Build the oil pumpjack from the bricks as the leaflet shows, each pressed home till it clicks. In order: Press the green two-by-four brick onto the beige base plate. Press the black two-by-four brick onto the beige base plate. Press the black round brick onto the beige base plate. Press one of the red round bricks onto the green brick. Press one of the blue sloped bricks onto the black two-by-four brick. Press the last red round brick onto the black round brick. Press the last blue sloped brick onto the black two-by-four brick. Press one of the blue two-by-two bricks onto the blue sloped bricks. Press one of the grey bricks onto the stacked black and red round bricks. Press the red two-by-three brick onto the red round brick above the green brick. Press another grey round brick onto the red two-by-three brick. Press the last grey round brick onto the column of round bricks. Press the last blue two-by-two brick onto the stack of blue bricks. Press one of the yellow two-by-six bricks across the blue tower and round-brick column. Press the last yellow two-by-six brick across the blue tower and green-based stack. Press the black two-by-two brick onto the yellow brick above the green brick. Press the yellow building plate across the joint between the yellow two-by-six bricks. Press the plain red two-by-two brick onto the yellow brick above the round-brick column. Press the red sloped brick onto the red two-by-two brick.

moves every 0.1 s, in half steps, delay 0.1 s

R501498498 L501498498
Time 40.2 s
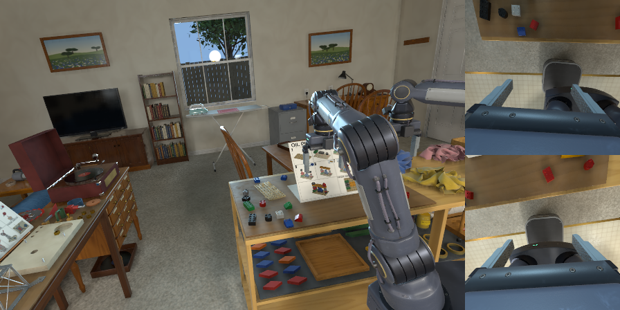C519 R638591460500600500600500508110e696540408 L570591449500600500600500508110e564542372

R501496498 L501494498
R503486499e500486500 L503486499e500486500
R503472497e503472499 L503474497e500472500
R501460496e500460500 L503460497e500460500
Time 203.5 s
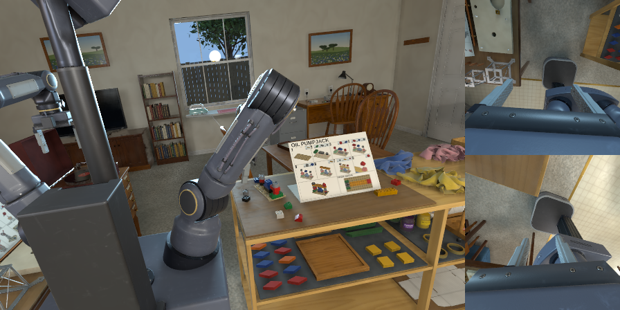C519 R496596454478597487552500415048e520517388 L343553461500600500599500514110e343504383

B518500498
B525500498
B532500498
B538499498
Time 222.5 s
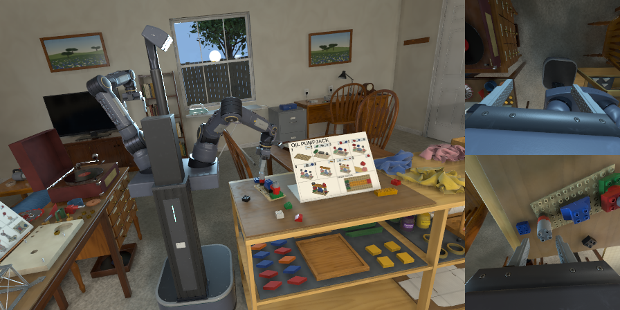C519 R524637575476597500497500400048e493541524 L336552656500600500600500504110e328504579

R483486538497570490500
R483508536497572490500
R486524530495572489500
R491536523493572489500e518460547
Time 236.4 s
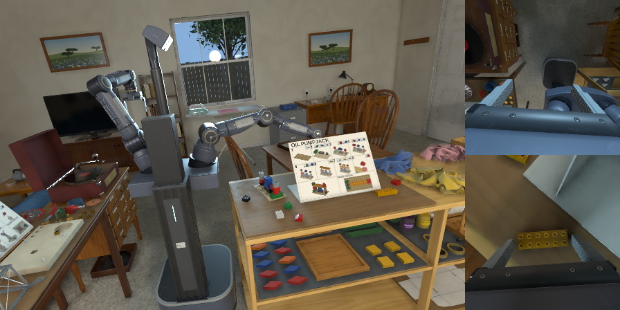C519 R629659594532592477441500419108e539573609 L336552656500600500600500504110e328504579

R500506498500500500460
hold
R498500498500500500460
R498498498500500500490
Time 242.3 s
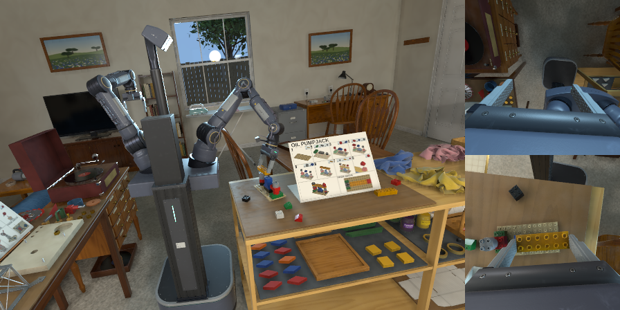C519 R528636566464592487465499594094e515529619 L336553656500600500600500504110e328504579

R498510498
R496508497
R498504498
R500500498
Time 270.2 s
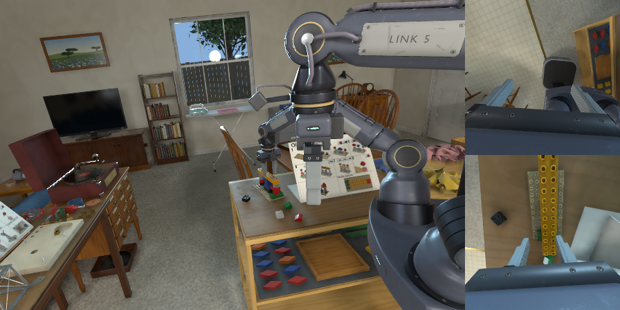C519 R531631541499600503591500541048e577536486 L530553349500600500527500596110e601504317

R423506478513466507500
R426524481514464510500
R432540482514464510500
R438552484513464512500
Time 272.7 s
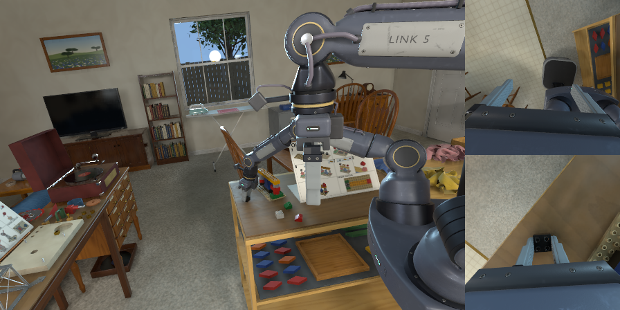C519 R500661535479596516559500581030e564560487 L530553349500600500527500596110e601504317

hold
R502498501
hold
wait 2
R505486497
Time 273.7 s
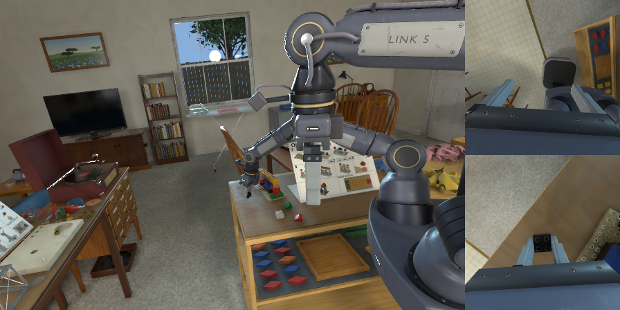C519 R502653535479596516560500580030e565554485 L530553349500600500527500596110e601504317

R559428497500528500500
R566432499500536500500
R570436500499538498500
R572440502499538498500e524444463
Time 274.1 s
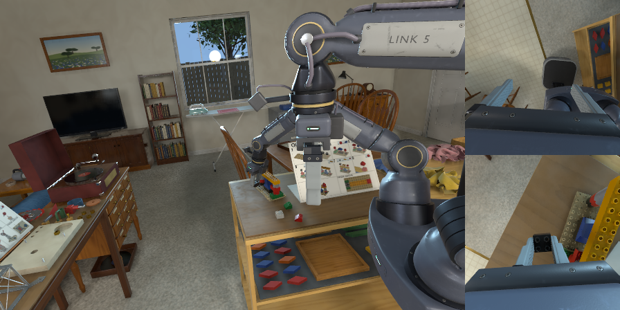C519 R515638534483596520576500565030e572538480 L530553349500600500527500596110e601504317

R574446503500538500500
R576454501500536500500
R574464501501530498500
R566484501501520498500
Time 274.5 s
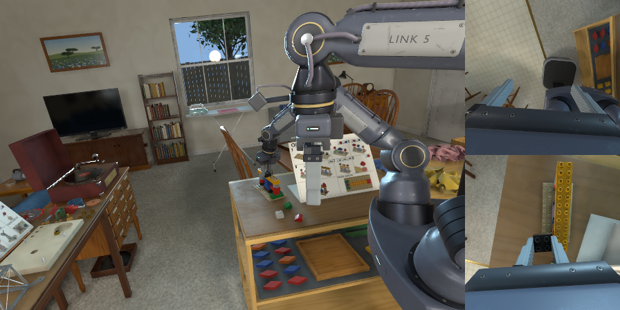C519 R530628535489597524591500542030e578526473 L530553349500600500527500596110e601504317

R549506501500512500500
R531516502
R514514502
R504508499
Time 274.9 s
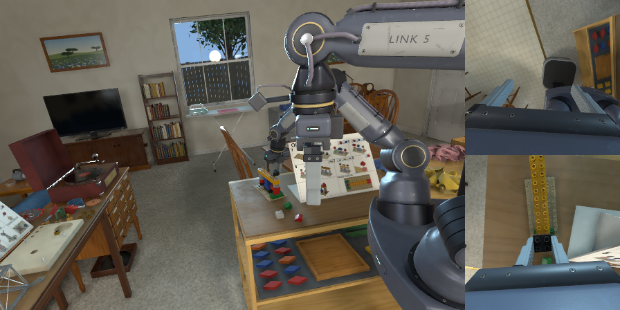C519 R539629535491597525594500535030e582522472 L530553349500600500527500596110e601504317

hold
hold
hold
R502508501
R502516501
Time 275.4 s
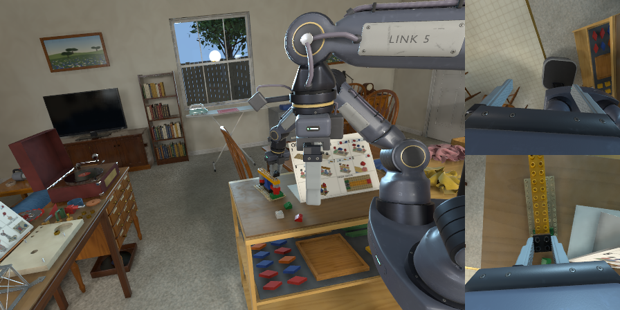C519 R539630535491596525594500535030e581523473 L530553349500600500527500596110e601504317

R502518501
R502514499
R502512499
R502508499
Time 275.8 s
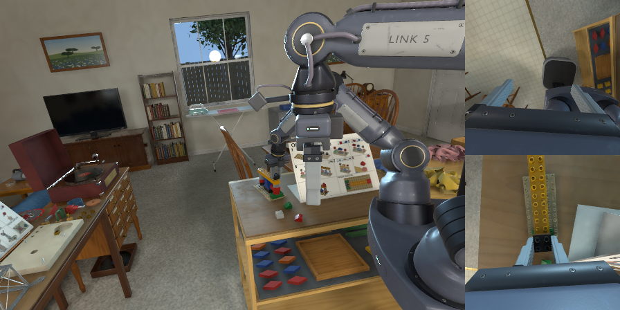C519 R539634535491596525594500535030e580525474 L530553349500600500527500596110e601504317

R502508501
R502512501
R502518501
R502526499
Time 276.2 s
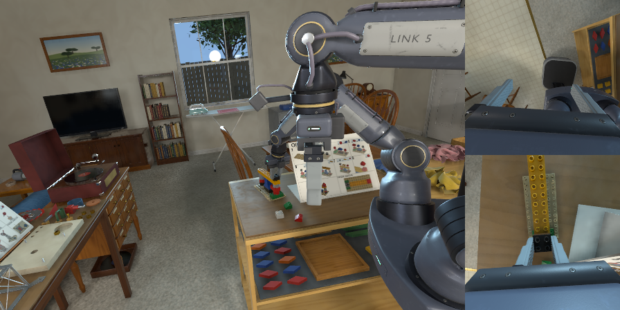C519 R539635535490596525594500535030e579525474 L530553349500600500527500596110e601504317

R502520499
hold
hold
R502510499498500499518
R502502499500500500500
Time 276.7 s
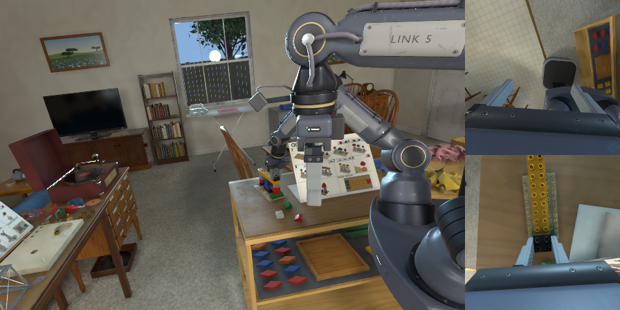C519 R539635535490596525594500535030e579526474 L530553349500600500527500596110e601504318

R502500499
R502498499
hold
hold
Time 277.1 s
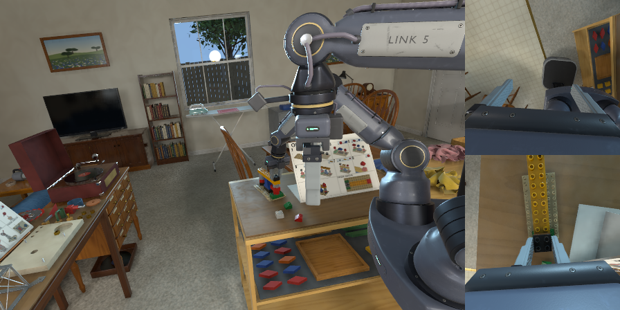C519 R539635535491596525594500535040e579526474 L530553349500600500527500596110e601504318

hold
hold
hold
R502484499
R505466497
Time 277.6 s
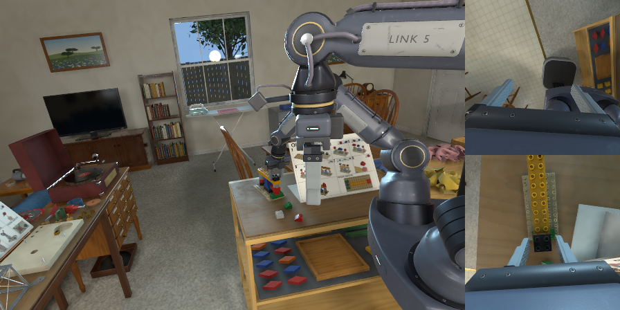C519 R539635535490596525594500535048e579525474 L530553349500600500527500596110e601504317

R517438492
R531420483
R548408484
R559408487
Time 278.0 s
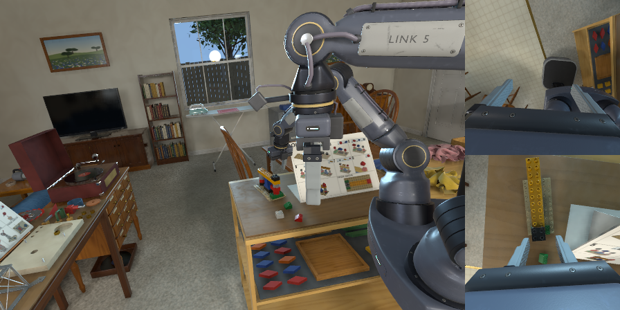C519 R544621533490596525594500535048e586518470 L530553349500600500527500596110e601504317

R570408494498502499500
R575414499498506499500
R580420504497510497500
R584422512495514497500
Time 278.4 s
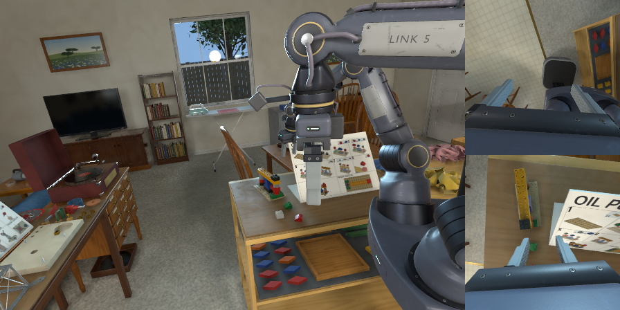C519 R558602532491596525594501533048e604507466 L530553349500600500527500596110e601504317

R588430519495518497500
R590438526492520498500e571488504
R593444531492522498500
R595448533492524498500
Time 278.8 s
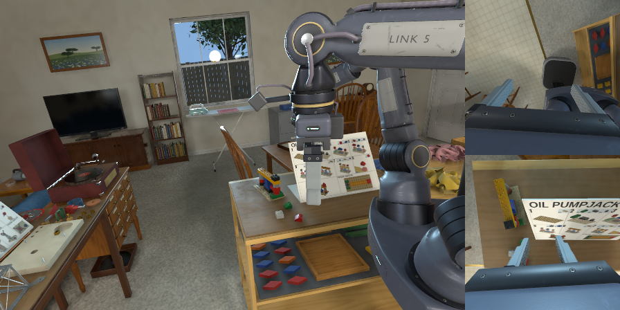C519 R576588536495598521598501521048e622502466 L530553349500600500527500596110e601504318

R596456538492526498500
R597466540490526497500
R598472542490526497500
R596478544490526499500
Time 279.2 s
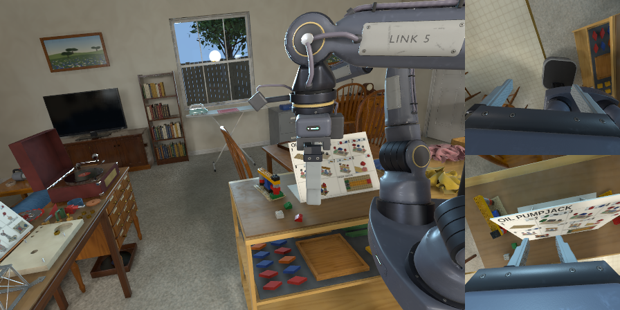C519 R596580544499599515600501502048e634503469 L530553350500600500527500596110e601504318

R597484546492528500500
R594490545492528500500
R597496546489530501500
R596502546489528501500
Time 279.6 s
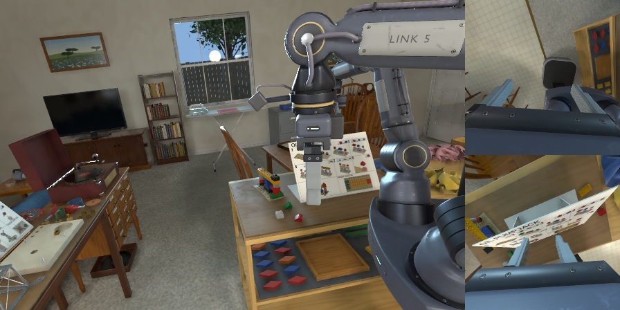C519 R617577554501600507598500482048e626504472 L530553349500600500527500596110e601504318

R596508546491528502500
R596512544491530502500
R597518542491530504500
R597524542493528504500
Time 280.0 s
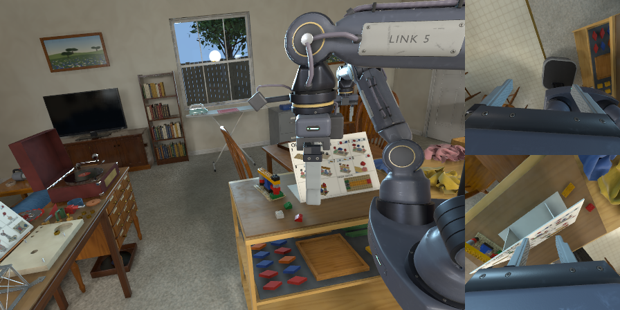C519 R636579564500600499592500461048e617512487 L530553350500600500527500596110e601504318

R596528538493528504500
R595532533493530504500
R594538529493530504500
R593542524492528506500
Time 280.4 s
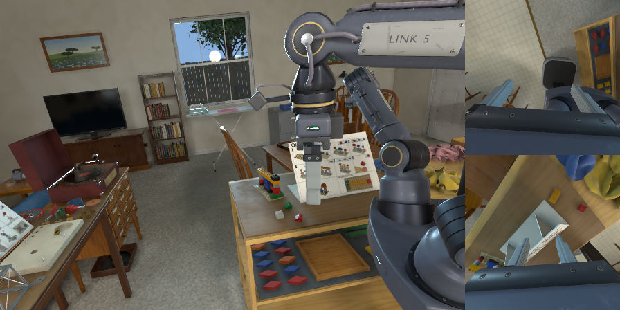C519 R656586573496600493582500443048e622526505 L530553350500600500527500596110e601504318

R591546516494526507500
R593552510494526507500
R589556501494526507500
R585560491497526505500
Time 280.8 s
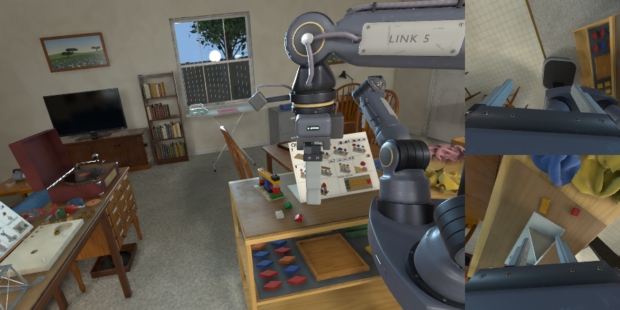C519 R675597576489599489569500428048e637540516 L530552350500600500527500596110e601504318

R578562479497524505500
R575566466496524507500e545540510
R568566454497522505500
R561566442497520505500
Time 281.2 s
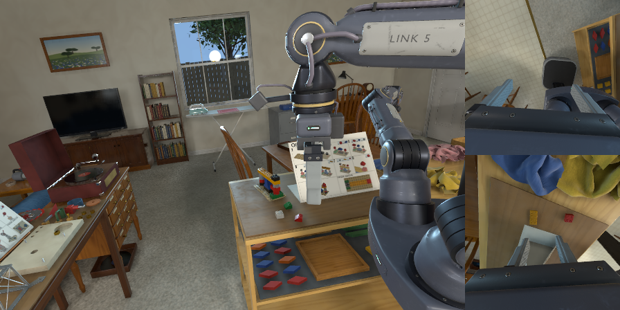C519 R692611571482598488555500416048e649550519 L530552350500600500527500596110e601504318

R546560434498518506500
R535554429499516504500
R521544435498510501500
R512536447
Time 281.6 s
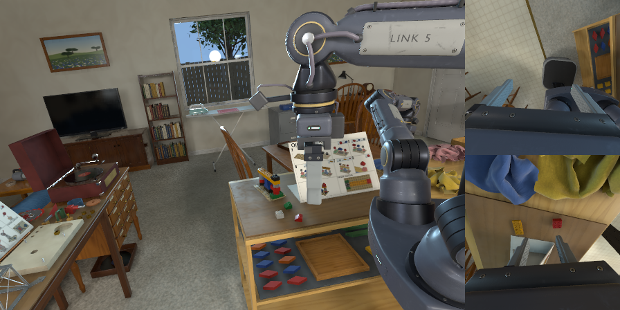C519 R701624557477597489544501410048e652551519 L530552350500600500527500596110e601504318

R503524474500502500500
R498514493
R496506501
R498502499
